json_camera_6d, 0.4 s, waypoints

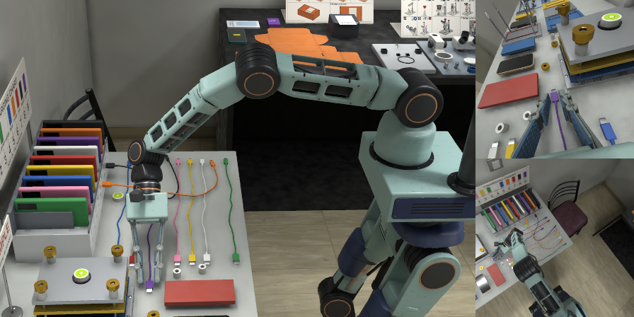R -202 261 1485, 5 97 -23, -99 3 -11, 23. Base. Camera 1041, 4 -85 -53
{"arm": {"position": [-0.202, 0.261, 1.485], "rotation": [0.101, -0.230, -0.968, -0.994, 0.026, -0.110], "gripper": 0.023}, "base": [0.000, 0.000, 0.000]}

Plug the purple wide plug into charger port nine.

{"arm": {"position": [-0.201, 0.265, 1.487], "rotation": [0.100, -0.225, -0.969, -0.994, 0.028, -0.109], "gripper": 0.013}, "base": [0.000, 0.000, 0.000]}
